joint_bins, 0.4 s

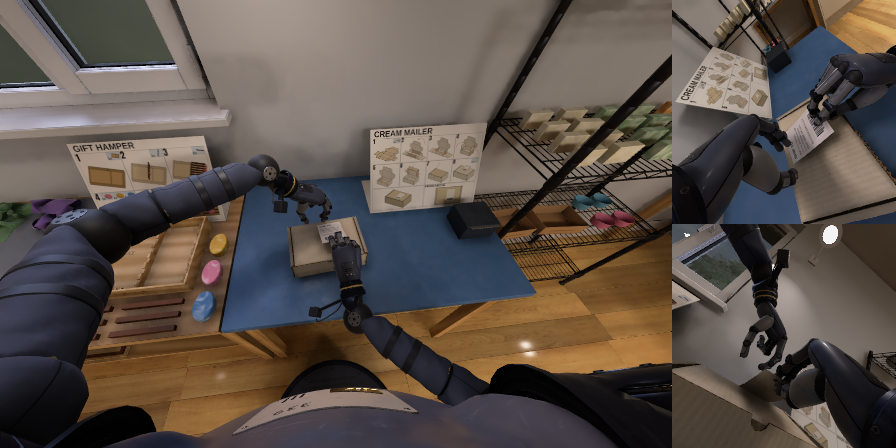R joints -3 16 -48 98 71 46 -66, 491 -34 124, 93 11 -36, 35 4 93, 0, tips 16 39 123, 24 50 125, 5 51 125, -10 43 56, -22 42 51. L joints 72 28 -86 81 93 -51 -31, 562 20 141, -1 1 -100, -22 98 1, 34, tips 15 -22 124, 24 -71 125, 6 -71 125, -10 -40 66, -22 -39 59. Torso joints 725. Base. Head -5 52. Camera 125 -7 669, 61 -5 -79, -9 -100 0

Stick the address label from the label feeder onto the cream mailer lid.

127 129 123 120 119 137 139 0 128 128 128 128 128 128 128 128 128 128 128 128 128 128 128 120 103 121 102 124 140 125 90 128 128 128 128 128 128 128 128 128 128 128 128 128 128 128 128 128 128 128 128 128
